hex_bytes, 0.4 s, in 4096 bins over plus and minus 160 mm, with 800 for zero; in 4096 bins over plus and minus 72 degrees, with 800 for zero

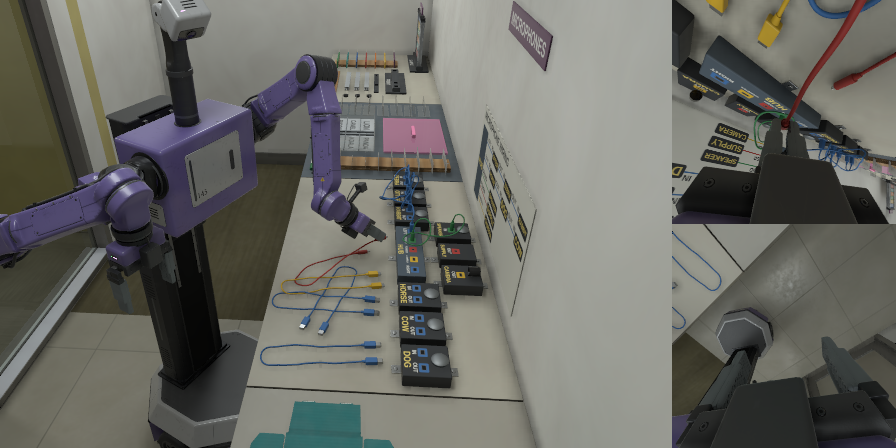R -361 661 793, 0 100 0, -53 0 -85, 94. L 121 856 1272, 68 68 28, -51 17 84, 10. Base. Camera 951, 0 54 84, 100 0 0

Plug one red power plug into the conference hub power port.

8008008008008008000007967C484C81C872499FFF800800800
